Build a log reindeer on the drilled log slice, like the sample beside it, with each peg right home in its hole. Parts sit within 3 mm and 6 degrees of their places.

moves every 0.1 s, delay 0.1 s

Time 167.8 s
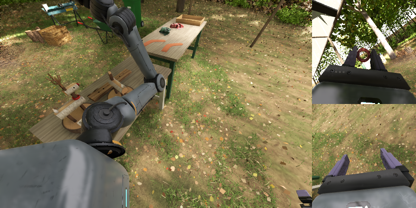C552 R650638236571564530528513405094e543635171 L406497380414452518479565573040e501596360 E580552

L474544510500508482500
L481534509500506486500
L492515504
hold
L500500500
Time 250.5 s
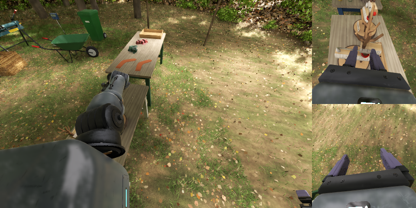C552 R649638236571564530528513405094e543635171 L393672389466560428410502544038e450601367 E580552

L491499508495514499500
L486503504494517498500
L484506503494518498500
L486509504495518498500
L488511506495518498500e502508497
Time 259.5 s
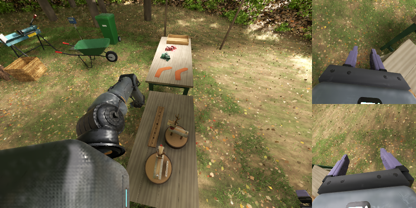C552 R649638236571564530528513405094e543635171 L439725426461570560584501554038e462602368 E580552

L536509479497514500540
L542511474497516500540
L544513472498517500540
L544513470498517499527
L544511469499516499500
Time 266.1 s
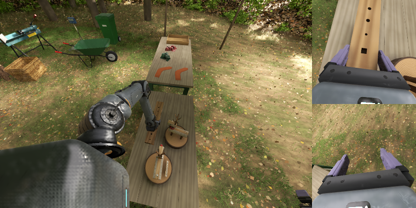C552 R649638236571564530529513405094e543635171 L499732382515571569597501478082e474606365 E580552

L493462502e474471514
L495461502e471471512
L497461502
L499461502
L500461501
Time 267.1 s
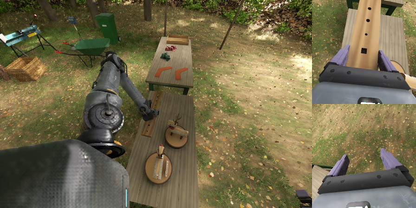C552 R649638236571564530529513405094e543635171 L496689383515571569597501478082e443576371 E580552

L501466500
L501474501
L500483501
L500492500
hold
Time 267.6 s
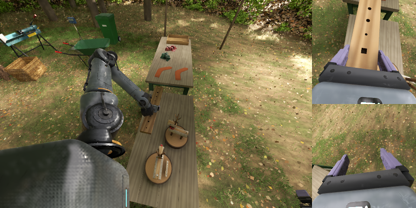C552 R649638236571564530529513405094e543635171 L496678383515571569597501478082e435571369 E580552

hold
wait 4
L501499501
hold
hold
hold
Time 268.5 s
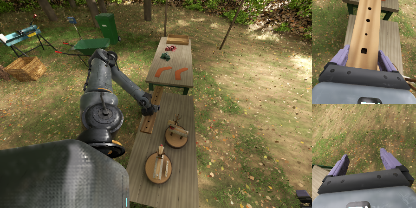C552 R649638236571564530528513405094e543635171 L496678383515571569598500478082e435571369 E580552

R500498500 L500497500
R500493500e500492500 L500491500e497495499
R500485501e500484500 L500484500e497486499
R500478501e500479500 L501477500e499480500
R500474500e501478502 L500473500e497478499
R500474500e501478502 L500474500e497478499
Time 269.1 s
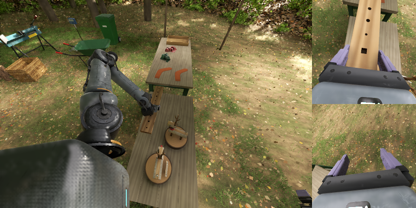C552 R649637236571564530529513405094e543633171 L497677383515571569597501478082e434570368 E580552

R500479500e500479500 L500478500e500480500
R500481500e500479499 L500479500e501480500
R501481500e500479500 L500478500e500479500
R501480500e500479500 L500478500e500479500
R500479500e500479500 L500479500e500480500
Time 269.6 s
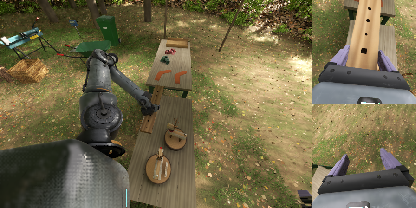C552 R650637236571564530528513405094e543633171 L496676383515571569598501478082e434570368 E580552

R500482500e499480499 L500482500e502481501
R500489501e499484498 L500488500e505484502
L500495500
hold
hold
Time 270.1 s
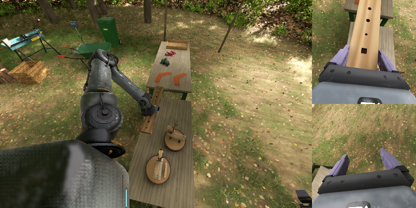C552 R650639236571564530528513405094e543635171 L497678383515571569597501478082e435572369 E580552

hold
R500499500
B501500500
B504499500
B509497500
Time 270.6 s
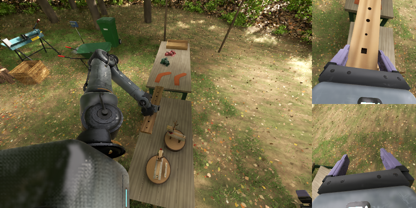C552 R649638236571564530528513405094e544635171 L496678383515571569597501478082e435572369 E580552

B514495500
B519493500
B524491500
B529489500
B533488500
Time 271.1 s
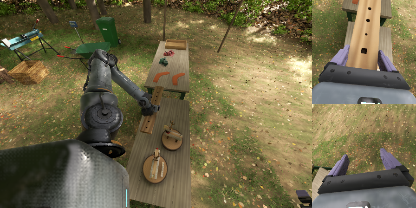C552 R649638236571564530528513405094e545635170 L496678383515571569597501478082e437572368 E580552

B537486500
B542485500
B546483499
B549482499
B553481500
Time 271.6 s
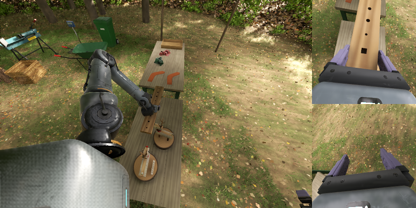C552 R649638236571564530528513405094e546635170 L496678383515571569597501478082e438572368 E580552

B556480500
B559479500
B561478500
B563477500
B565476500
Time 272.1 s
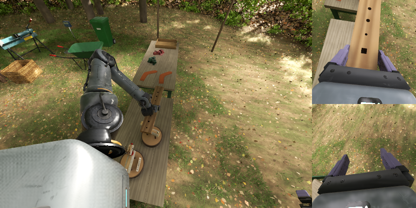C552 R649638236571564530528513405094e547635170 L496678383515571569597500478082e439572368 E580552

B566476499
B568475499
B568475500
B569475500
B569475500
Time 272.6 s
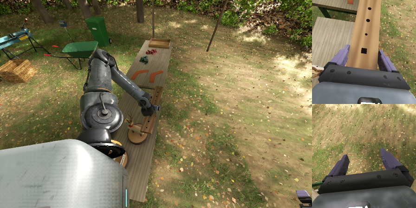C552 R650638236571564530528513405094e547635170 L496678383515571569598500478082e439572368 E580552

B568475500
B567476500
B566476499
B564477499
B562477500
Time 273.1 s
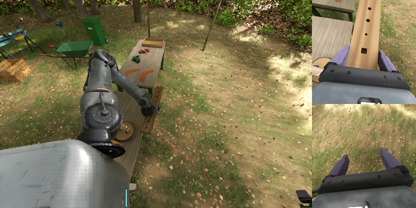C552 R650638236571564530529513405094e547635170 L497678383515571569598500478082e438572368 E580552

B561478500
B558479500
B555480500
B551481500
B548483500
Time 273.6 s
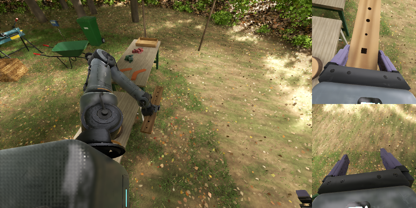C552 R650638236571564530529513405094e546635170 L497678383515571569598500478082e438572368 E580552

B544484500
B540486499
B536487499
B532488500
B527490500
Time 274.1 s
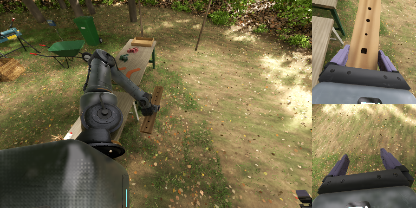C552 R650638236571564530529513405094e545635170 L497678383515571569598500478082e436572368 E580552

B522492500
B517494500
B512496500
B507498500
hold
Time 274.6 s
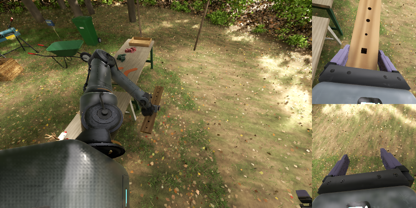C552 R650638236571564530529513405094e543635171 L497678383515571569598500478082e435572369 E580552

hold
hold
hold
hold
L501499501
L501500501500499500500
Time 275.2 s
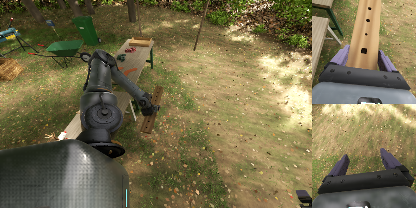C552 R649638236571564530528513405094e543635171 L496678383515571569598501478082e435572369 E580552

L502500501499499500500
L502499502499499500500
L502499503500498500500
L502499504500497500500
L503500505499497500500
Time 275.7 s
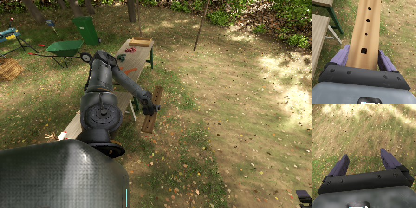C552 R649638236571564530528513405094e543635171 L497678384513572568598500481082e437573369 E580552

L504500506498496501500
L506500507497494501500
L509501510496492500500
L511503514494489500500
L514505516491485501500
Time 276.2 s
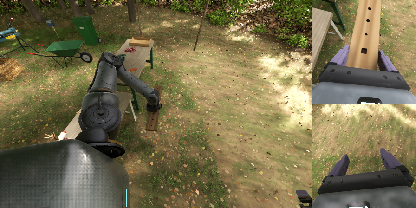C552 R649638236571564530528513405094e543635171 L500680389504577564600500493082e446577371 E580552

L518506516489481500500
L518506514489480499500e526507502
L517506512489480497500e520508500
L516508510488479496500e516510499
L517508510488477495500e515514498
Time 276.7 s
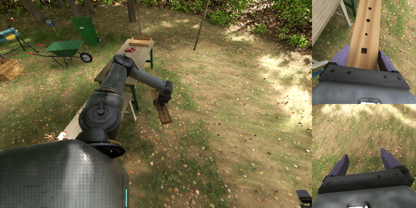C552 R649638236571564530528513405094e543634171 L509683396486589543595500531082e460581373 E580552

L516509509488475493500e513516498
L517510508487473491500e510517497
L519510509487468487500e508517497
L519512510487461483500e503513498
L519513512489459480500e494508499
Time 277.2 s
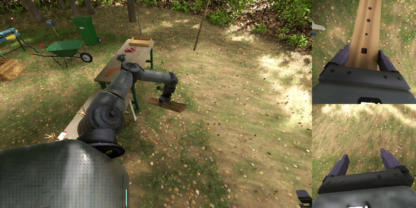C552 R650638236571564530528513405094e543635171 L518691401489599508563501577082e465591371 E580552

L516511513492462480500
L511508514496467482500
L508506513499472485500
L506505512501476486500
L505505512502478487500
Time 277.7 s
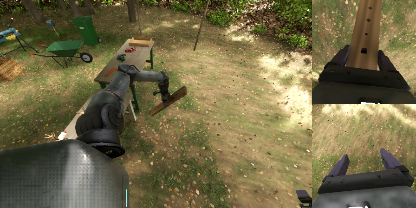C552 R649638236571564530529513405094e543635171 L525697407521598499502501600082e457589371 E580552

L502504512502478488500
L501504512503479489500
L500504512504480490500e490497500
L498504513505480490500
L495505513505481490500
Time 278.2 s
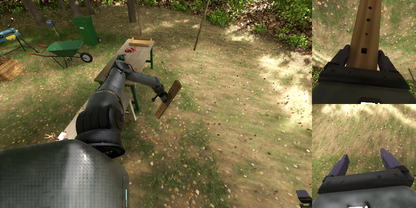C552 R650638236571564530529513405094e543635171 L525701414539591516462500592082e451587371 E580552

L495504515506481491500
L492505517506480492500e493509498
L488506518507478491500
L482507521508477492500
L480506522509477492500e491518495
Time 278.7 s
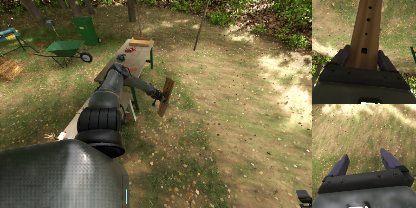C552 R649638236571564530528513405094e543635171 L520705423542580543429500570082e448591370 E580552

L477505523509478494500e491520494
L472505522508479496500e491519493
L472503522508481496500e491518493
L470503520508483497500e492517493
L471502518507485498500e493515493
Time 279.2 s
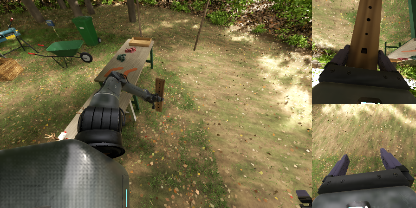C552 R650638236571564530528513405094e543635171 L505709435527567569407500537082e442602366 E580552

L475500516505487498500
L478500513504489499500
L483500509503492500500
L491499505502496500500
hold
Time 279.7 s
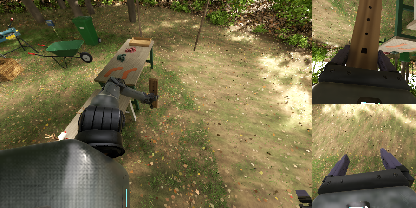C552 R649639236571564530528513405094e543635171 L493710442513561578401499517082e440606363 E580552

L500498501
hold
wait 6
R500502500 L500500501
R500505500e500506501 L500503501e499504500
R500509500e500510501 L500507500e499508501
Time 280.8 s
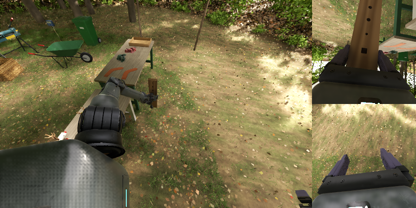C552 R650639236571564530528513405094e543635171 L493710442513561578401499517082e440607363 E580552

R500511501e501513501 L500510500e499511501
R500513501e501514500 L501513500e500513501
R500517500e500518500 L500516500e500517501
R500520500e500520500 L500519501e500519500
R500523501e500521500 L500522501e500523499
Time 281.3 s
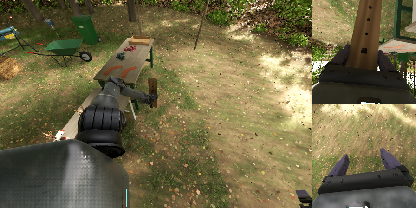C552 R649638236571564530528513405094e543635171 L493710442513561578401499517082e440606363 E580552

R500525501e499521498 L500524500e500525498
R500524500e499521498 L500522500e500523498
R500522500e500520499 L500521500e500521499
R500520500e500520500 L501518501e500519500
R500520500e500520500 L500518500e499519500
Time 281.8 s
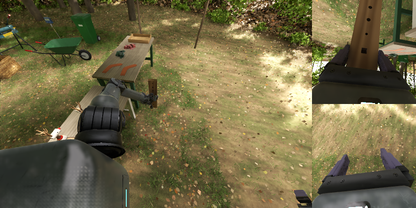C552 R650640236571564530529513405094e543635170 L493711442513561578401499517082e441608363 E580552

R500520501e500520500 L500518500e499519500
R500520501e500520500 L500519500e500520500
R500519500e500520501 L500518501e500518501
R500520500e500520500 L500519501e500519501
R500520501e500520500 L500518501e500519501
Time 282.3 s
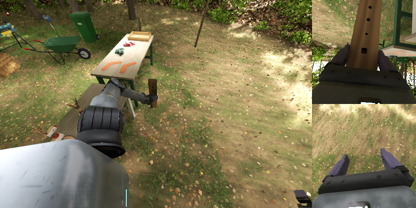C552 R649640236571564530528513405094e543635170 L493711442513561578401499517082e441608363 E580552

R500519501e500520501 L500518500e499518501
R500520501e500520500 L500519500e499520500
R500520500e500520500 L500519500e500520500
R500519500e500520500 L500518500e500519500
R500519501e500520500 L501517501e500518501
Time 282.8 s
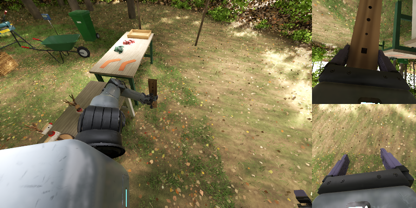C552 R649640236571564530528513405094e543635170 L493711442513561578401499517082e440608363 E580552

R500520501e500520500 L500518501e500519501
R500519500e500520500 L500518501e500519500
R500519500e500520500 L500518500e499519500
R500521501e500520500 L500520500e500521500
R500521501e500520500 L500520500e500520500
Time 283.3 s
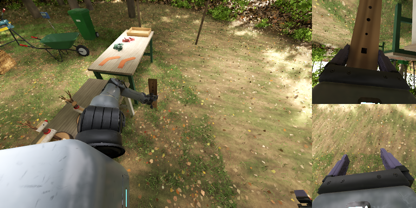C552 R649640236571564530529513405094e543635170 L493711442513561578401499517082e440608363 E580552

R500520500e500520500 L500518500e500519501
R500519500e500520500 L501517501e499518501
R500520500e500520500 L500519501e500520500
R501519500e500520500 L500519501e500519500
R500520500e500520500 L500519500e500519500
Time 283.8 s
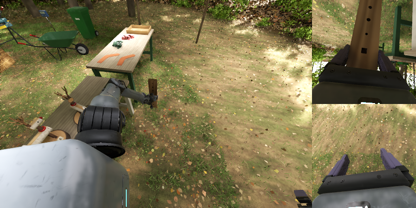C552 R650640236571564530528513405094e543635170 L493711442513561578401499517082e441608363 E580552

R500519501e500520501 L501517501e499518501
R500520501e500520501 L500518501e499519501
R500521501e500520500 L500520500e500521500
R500521501e500520499 L500520500e500521500
R500520500e500520500 L500519500e499519501
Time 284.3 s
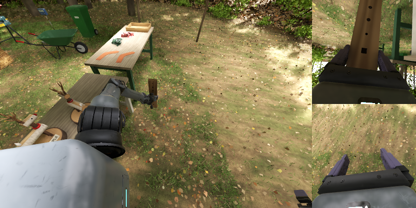C552 R649640236571564530528513405094e543635170 L493711442513561578401499517082e441608363 E580552

R500520500e500520500 L500518501e499518501
R500520501e500520500 L500518501e500519501
R500520501e500520500 L500519501e500520500
R500520500e500520500 L500519500e500520500
R500520500e500520500 L500519500e499519500
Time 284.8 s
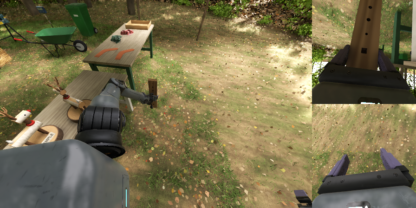C552 R649640236571564530528513405094e543635170 L493711442513561578401499517082e440608363 E580552

R500519500e500520501 L500518500e499518501
R500518501e501520501 L500516501e499517502
R500515501e501520503 L500513501e499513503
R501511501e501515502 L500511501e499510502
R500508501e501510501 L501508501e500508501
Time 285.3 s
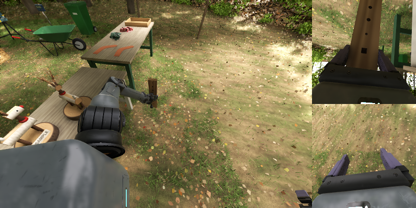C552 R649638236571564530529513405094e543635171 L493709442513561578401499517082e440606364 E580552

R500505500e500505500 L501504501
hold
hold
hold
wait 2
R500502501 L500500500
